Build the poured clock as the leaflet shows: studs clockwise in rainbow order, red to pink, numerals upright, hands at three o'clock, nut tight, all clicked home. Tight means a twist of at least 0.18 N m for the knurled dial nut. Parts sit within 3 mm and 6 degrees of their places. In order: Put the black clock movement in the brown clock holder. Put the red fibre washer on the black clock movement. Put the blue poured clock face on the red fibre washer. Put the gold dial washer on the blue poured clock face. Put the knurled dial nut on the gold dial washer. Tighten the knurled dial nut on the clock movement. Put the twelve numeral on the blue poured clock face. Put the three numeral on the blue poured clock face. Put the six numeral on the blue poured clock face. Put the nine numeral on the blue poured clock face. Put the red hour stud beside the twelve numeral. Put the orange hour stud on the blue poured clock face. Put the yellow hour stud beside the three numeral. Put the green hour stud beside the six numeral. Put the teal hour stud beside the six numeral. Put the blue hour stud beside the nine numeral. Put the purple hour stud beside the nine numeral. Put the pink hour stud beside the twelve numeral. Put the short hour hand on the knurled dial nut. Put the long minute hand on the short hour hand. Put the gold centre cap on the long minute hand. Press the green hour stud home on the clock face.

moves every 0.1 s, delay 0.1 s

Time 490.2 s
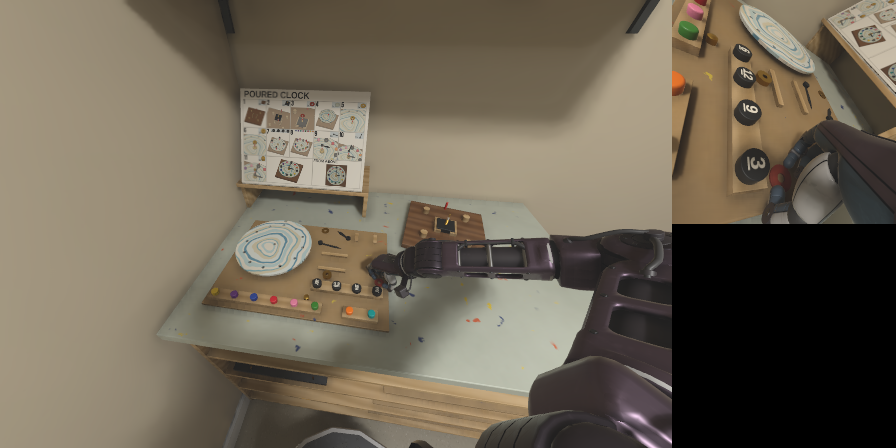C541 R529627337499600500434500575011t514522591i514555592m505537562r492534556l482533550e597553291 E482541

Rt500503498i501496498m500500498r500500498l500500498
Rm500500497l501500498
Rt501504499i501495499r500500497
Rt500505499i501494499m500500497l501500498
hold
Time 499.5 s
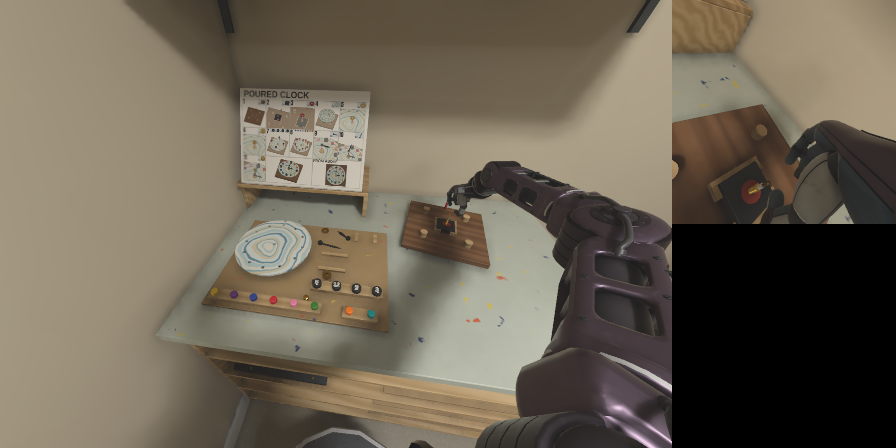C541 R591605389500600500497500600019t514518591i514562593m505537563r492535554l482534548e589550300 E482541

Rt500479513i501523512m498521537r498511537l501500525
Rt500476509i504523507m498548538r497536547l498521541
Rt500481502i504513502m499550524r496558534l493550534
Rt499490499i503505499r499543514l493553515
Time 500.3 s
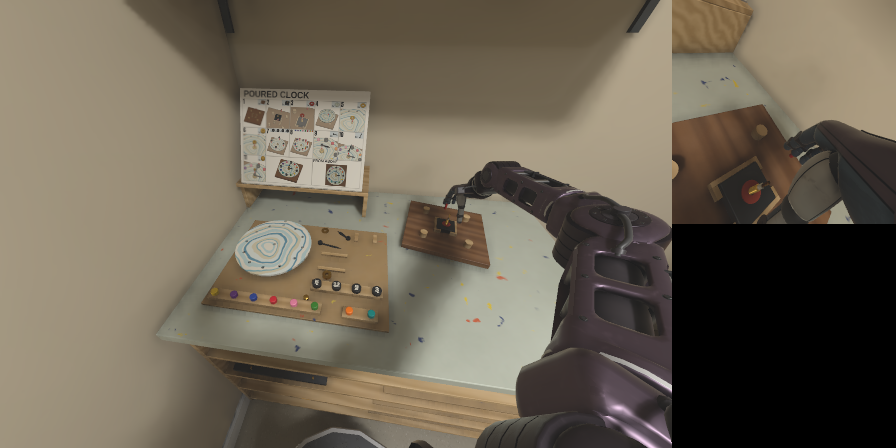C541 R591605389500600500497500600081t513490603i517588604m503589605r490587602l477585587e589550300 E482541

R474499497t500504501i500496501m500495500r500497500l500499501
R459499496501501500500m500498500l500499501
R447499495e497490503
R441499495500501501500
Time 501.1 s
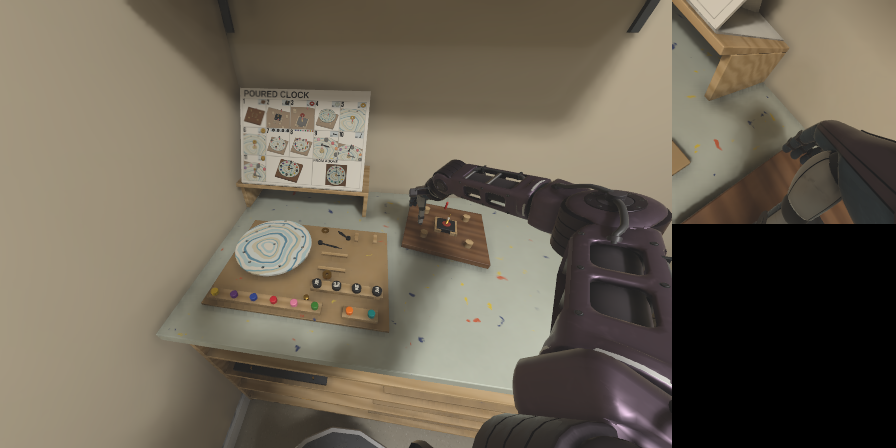C541 R556604386500600500499500600077t513495605i517584606m503584605r489585602l476584588e583545304 E482541

R440500495500501501500
R440500495500501500500
R440501495
R440500495500501500500
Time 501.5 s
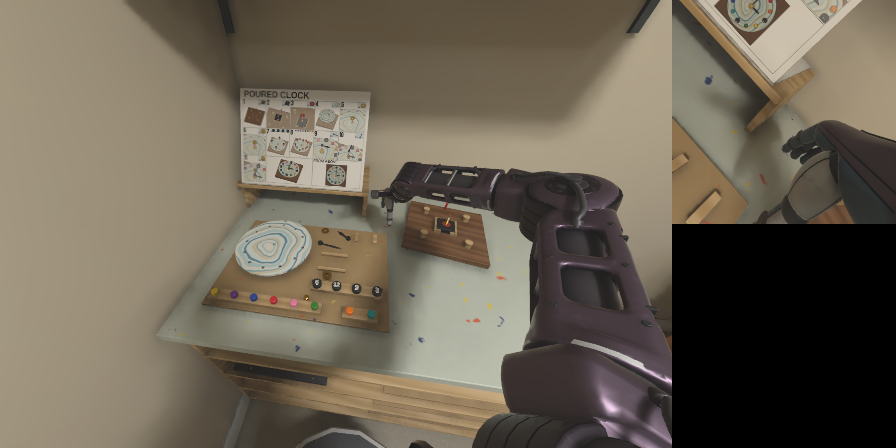C541 R533605385500600500501500600077t513495605i517584606m503584605r489585602l476584588e572543311 E482541

R441500495e462497517
R440500495e460497515
R440500495500501500500e456498514
R440501495e456502511
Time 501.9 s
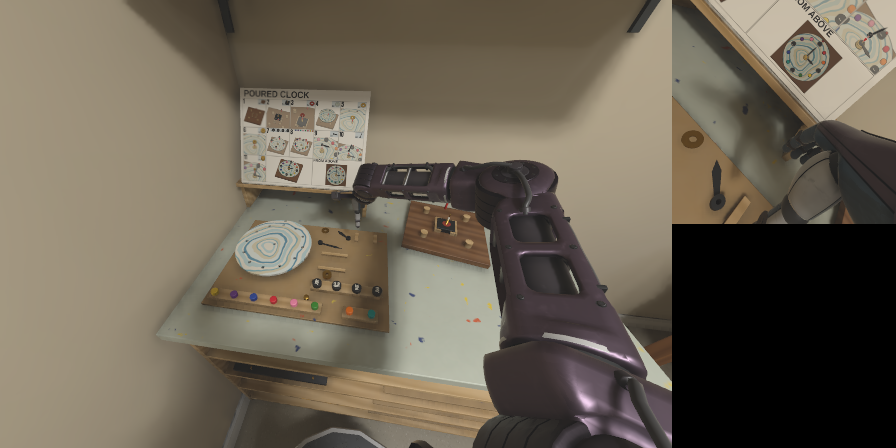C541 R509605383500600500502500600077t513495605i517584606m503584605r489585602l476584588e556542317 E482541

R441501496e453503509
R441502495e450505507
R440503495501501500500e448506503
R440503495
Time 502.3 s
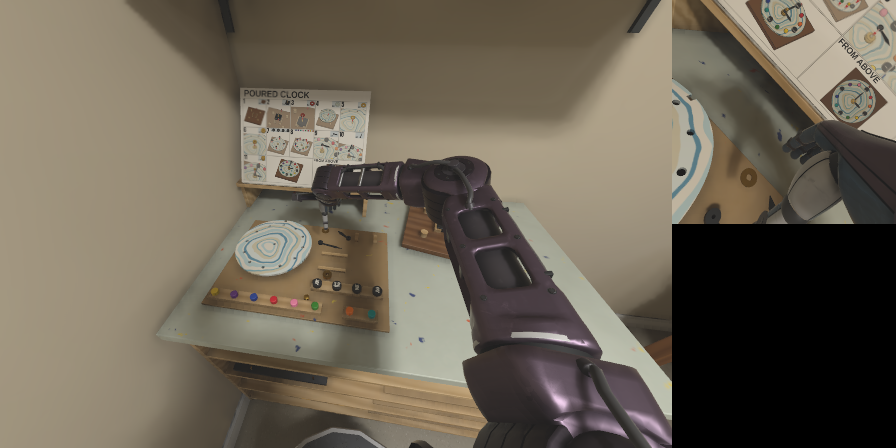C541 R486606382500600499503501600077t513495605i517584606m503584605r489585602l476584588e536544320 E482541

R441504495
R442506495500501501500
R445508495
R455510496
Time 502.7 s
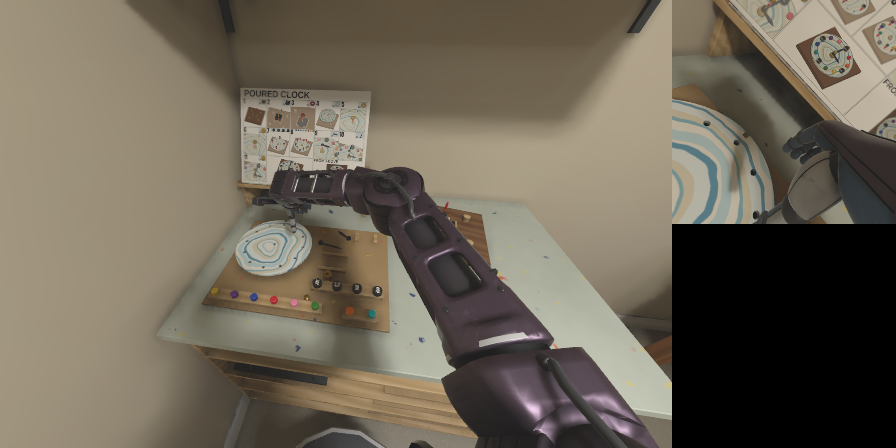C541 R460609380499600499505501600077t513495605i517584606m503584605r489585602l476584588e514551317 E482541

R469511497
R485507499
R495503499501500500500
hold
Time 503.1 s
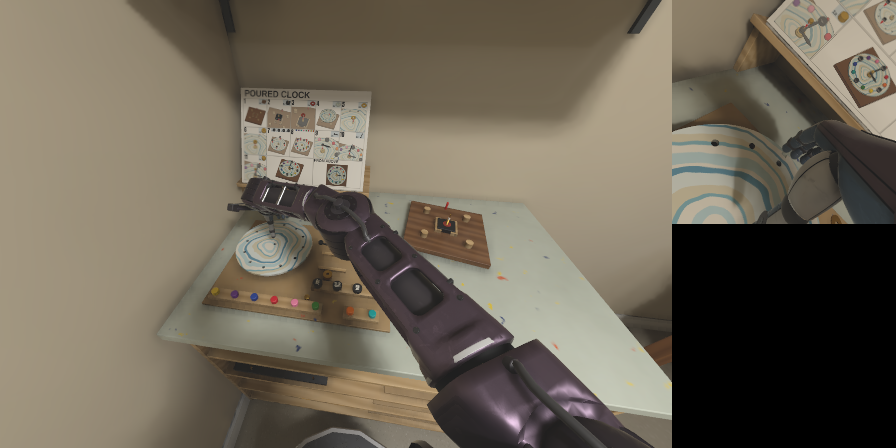C541 R452612380499600499504501600077t513495605i517584606m503584605r489585602l476584588e504555313 E482541

hold
hold
hold
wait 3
R500504499
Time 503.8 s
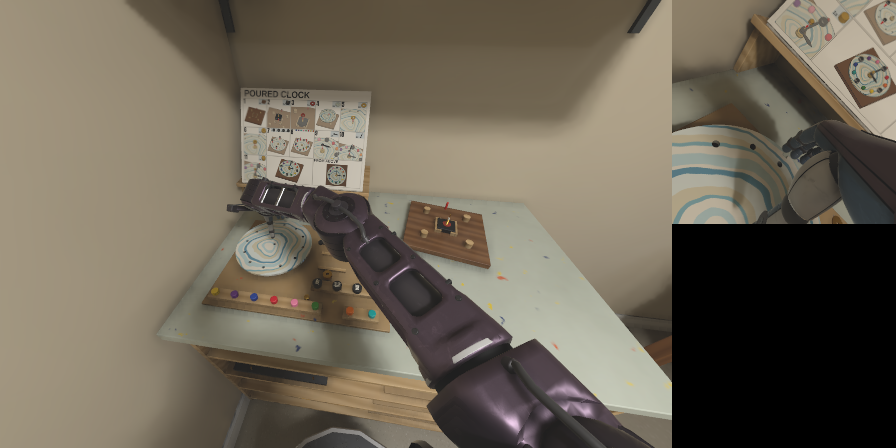C541 R452612380499600500505500600077t513495605i517584606m503584605r489585602l476584588e504555313 E482541

R501509498500500499500
R500511498
R500509499
R500508499e499509498
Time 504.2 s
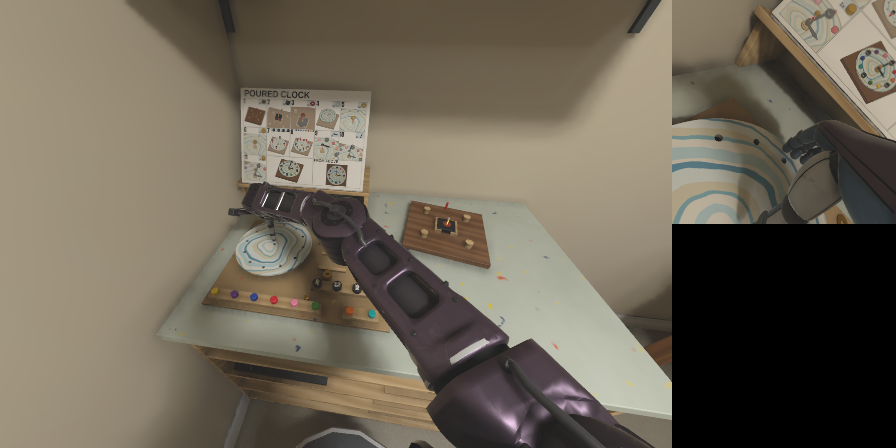C541 R453616380500600500505500600077t513495605i517584606m503584605r489585602l476584588e503558313 E482541

R500507498e500510499
R500507499e499510498
R499506499500499500500e498509498
R496504499500493500500e501507500
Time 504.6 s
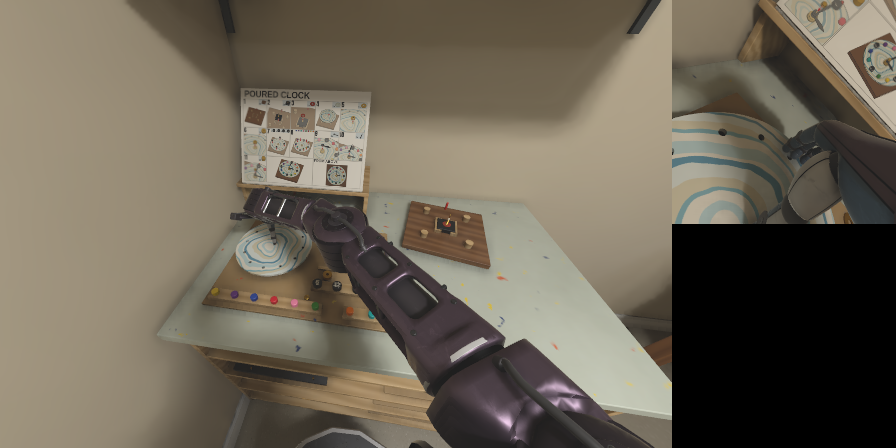C541 R453619380500600500504500600077t513495605i517584606m503584605r489585602l476584588e502562312 E482541

R492502498500487500500e504506501
R489501498500480500500
R485501498500475500500m501500500
R486501497500476500500i501499500
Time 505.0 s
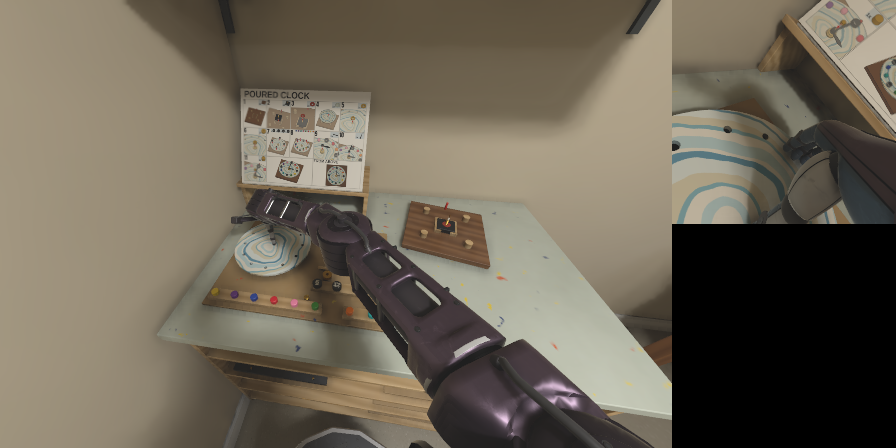C541 R449619380501600500480500598077t513495605i517585605m502584605r489585602l476584588e504564313 E482541

R488501496499481500500m502500500
R493501497499489500500
hold
hold
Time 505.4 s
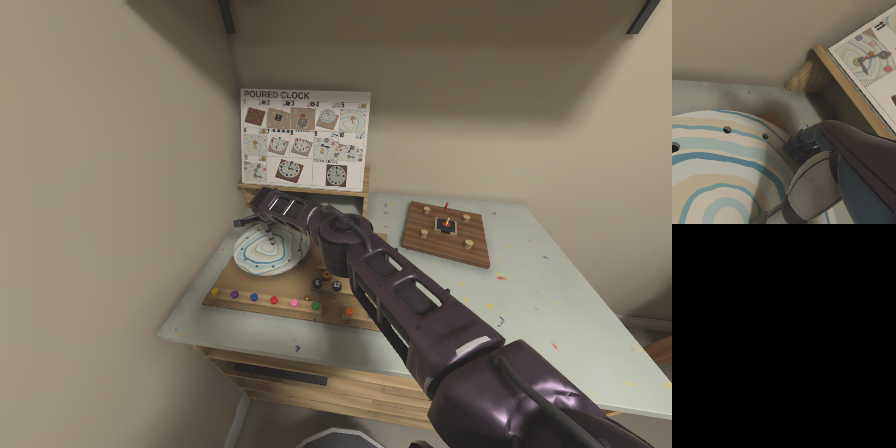C541 R446619379501600500463500593078t513494605i518585605m503584605r489585602l476584588e504564312 E482541

Ri500498501
hold
R499498498
R499494498i500498501
R499489498
R499484498i500499500
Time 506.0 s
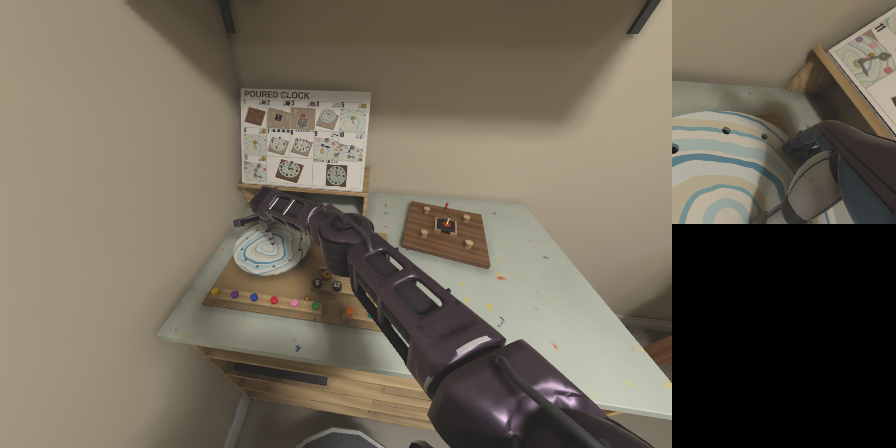C541 R446618379501600500463501593077t513494605i518584606m504584605r489585602l476584588e505563313 E482541

R501483498499505500500t500512500i500491499m500488500r500488500l501491504
R504484498496514499500i500492499m499488500l501490504
R507487497494523499500m499488500r500488500l501490503
R510490494492528499500t500509499i500493499m499490500r500490500l500490501
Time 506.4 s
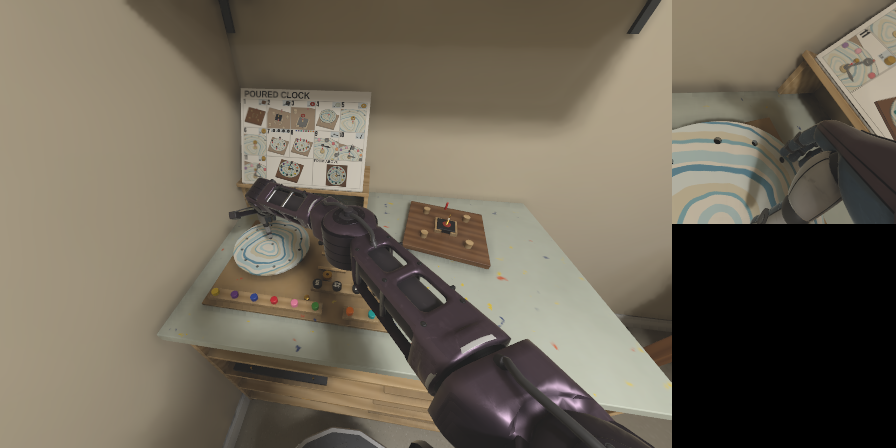C541 R447612379501600496475504597057t513505605i518575606m504574605r489574602l477576591e502560312 E482541

R514492493491531499500t500504500i500495500m500495500r500495500l500496500
R516494493491531500500t500505500i500495500m500495500r500495500l500496500
R517496492492531501500t500504500i500495500r500498500l500499500
R518497492492531502500i500498500m500499500
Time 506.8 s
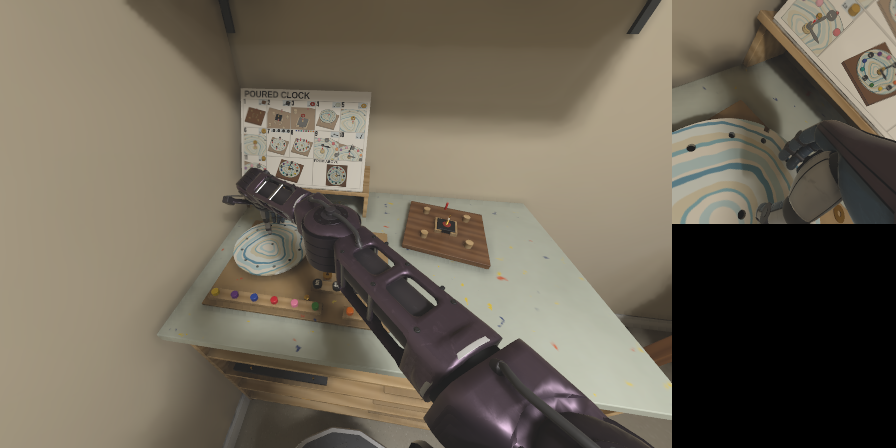C541 R452609376496599484516516597045t513511605i518570605m503567605r489567602l477569592e496557309 E482541

R517497492493529503500t500502500i500497500m500499500
R514498492494524503500t500504500i500498500m500498500
R511498493495521503500t499500500m500499500
R511498495496520503500i500499500
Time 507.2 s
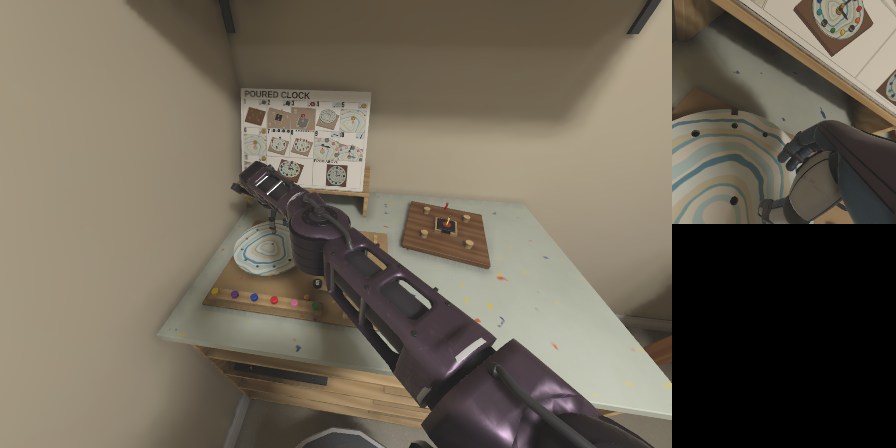C541 R458609374485596478549526583039t513514604i518566605m503565605r489566602l477568592e493556308 E482541

R512499494496522504500t500498500m500501500e520492513
R515500492495524504500t500499500e533484521
R524506488493529505500e542480524
R526505489493533507500e538481518
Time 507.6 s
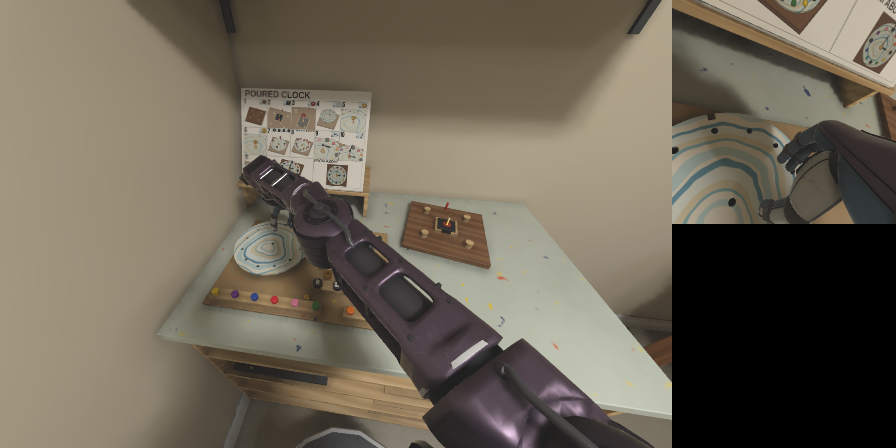C541 R462608372473594480570533563040t512513604i518566605m503565605r489566602l477568592e502551313 E482541

R521502489495531508500e535483514
R518501489496530508500
R518502489497530508500
R517503490498531509500
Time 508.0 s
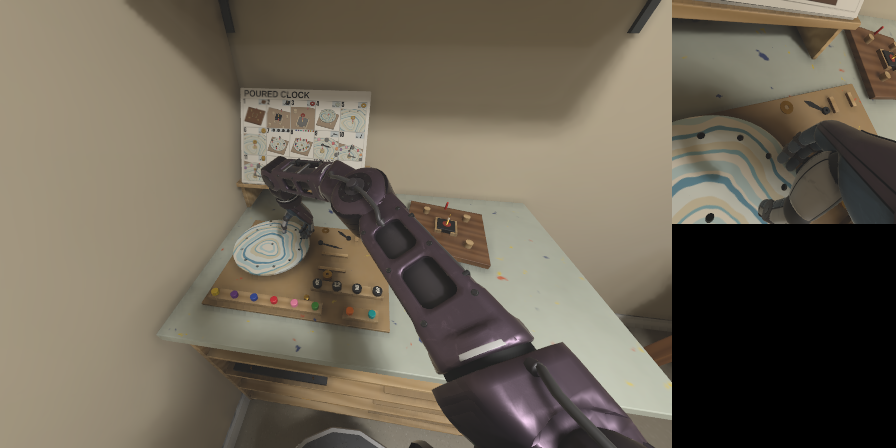C541 R469609368456589490585545526040t512513604i518566605m503566605r489566602l477568592e516545318 E482541

R517505490499530509500
R515506490500529508500
R510506492501524507500
R506506494501518505500e513495501
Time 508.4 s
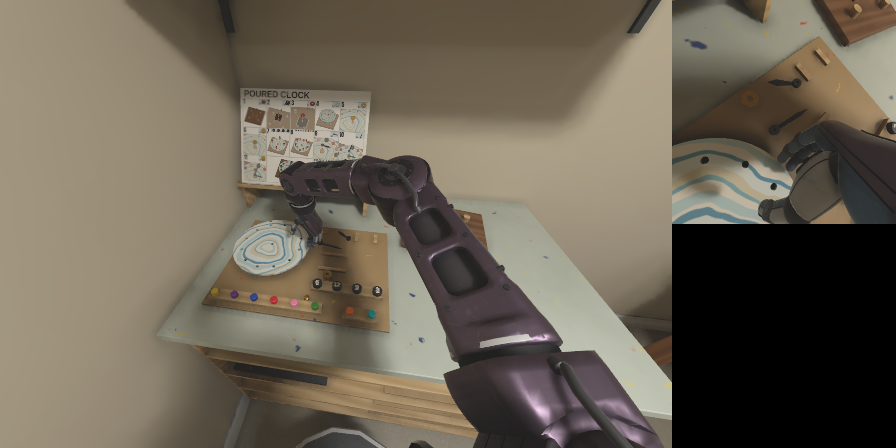C541 R475611366445583510583556491040t512513604i518566605m503566605r489566602l477568592e528542320 E482541

R502505497500510503500e505498500
R501502498500504501500
R500500499500501500500
hold
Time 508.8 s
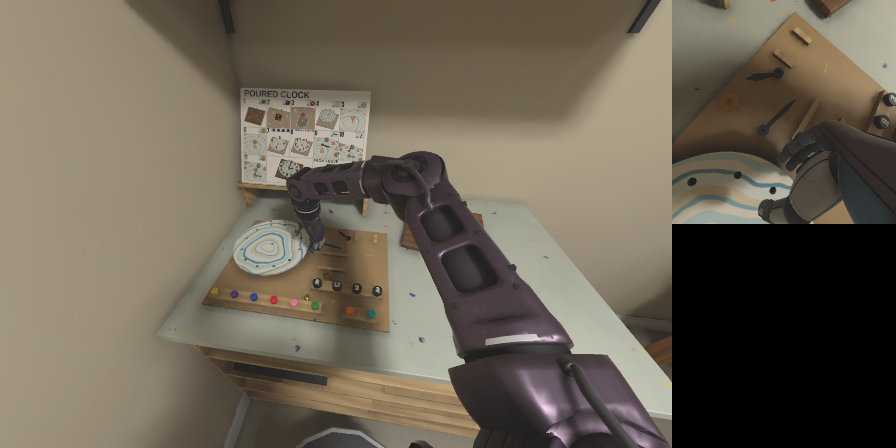C541 R476612365444581518579559481040t512513604i518566605m503566605r489566602l477568592e530542320 E482541

hold
R499500499
R499503499
R499505498
R499505498
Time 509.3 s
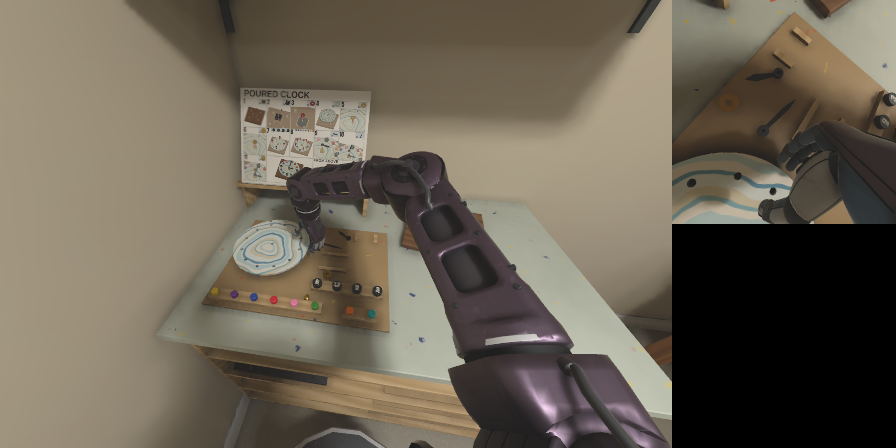C541 R476613365444581518579559481040t512513604i518566605m503566605r489566602l477568592e529542320 E482541

R499505498
R499506499
R499506499
R499506499
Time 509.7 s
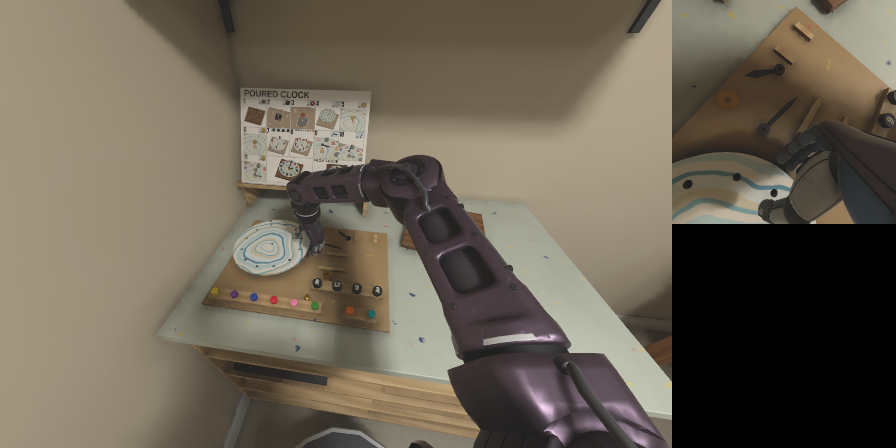C541 R476616365444581518579559481040t512513604i518566605m503566605r489566602l477568592e529544320 E482541

R499505499
R500506499
R500505499
R500506498
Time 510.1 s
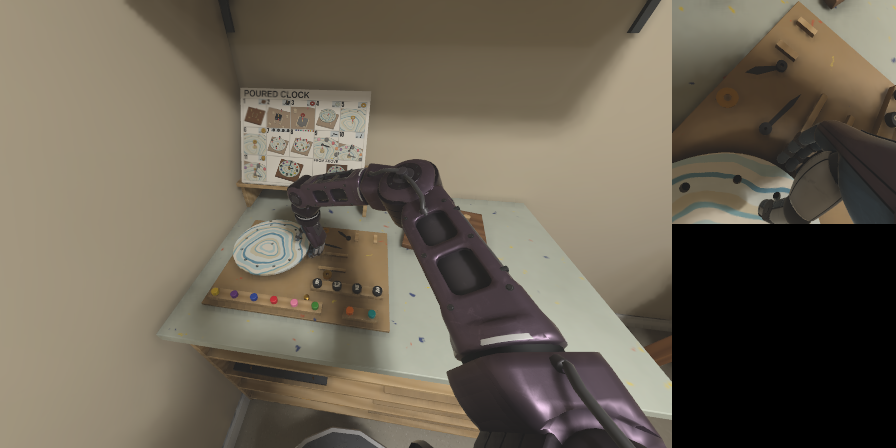C541 R476618365444581518579559481040t512513604i518566605m503566605r489566602l477568592e529545320 E482541

R499506498
R499506499
R499499499
Ri500502500
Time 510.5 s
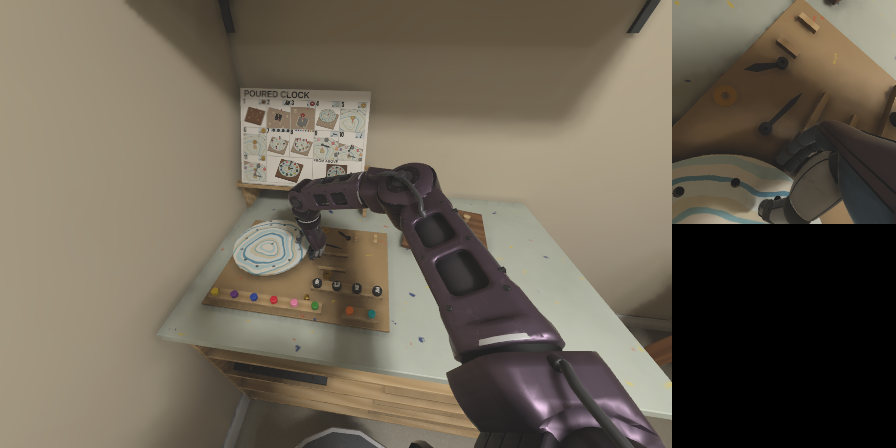C541 R476620365444581518579559481038t512513604i518564605m503564605r489566602l477568592e528546321 E482541

Rm500502500
Rm500501500
hold
hold
R496500500501499500500
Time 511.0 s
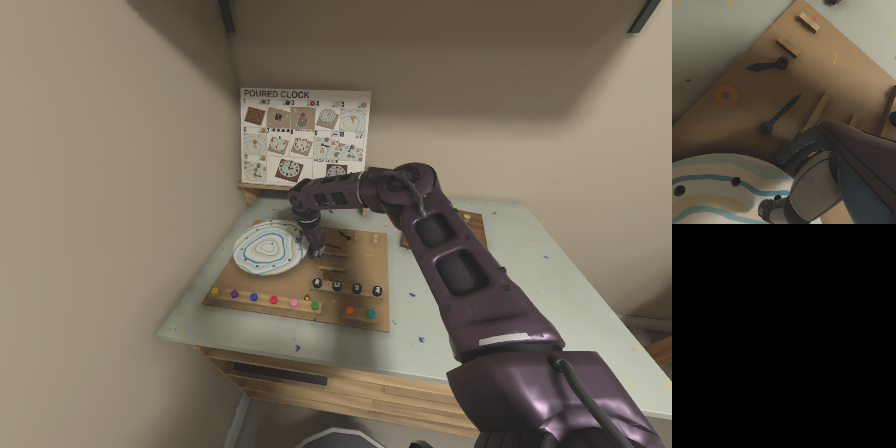C541 R476620365444581518579559481040t512513604i518565605m503565605r489566602l477568592e529546320 E482541

R493501501
R490501502
R489501502
R490500502500500502500
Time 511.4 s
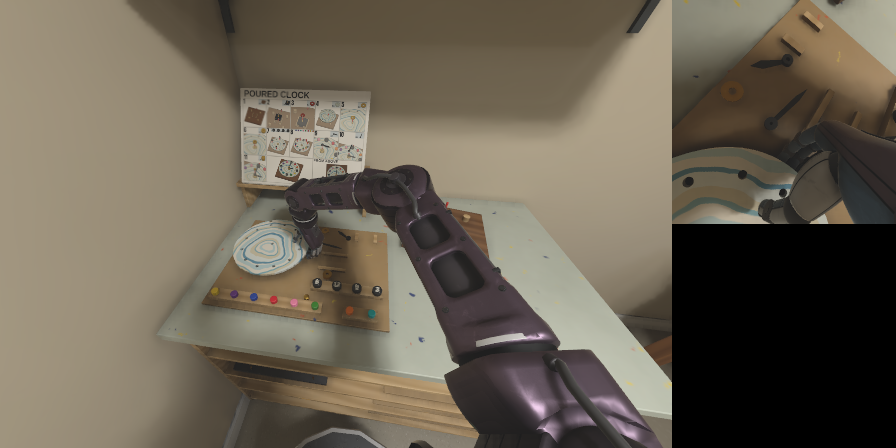C541 R473620366444581518579559482040t512513604i517565605m503565605r489566602l477568592e525547320 E482541

R491500501501500504500i500501501m500501501
R493498501502500508500
R494497500504499512500
R495496500504499516500m500501500
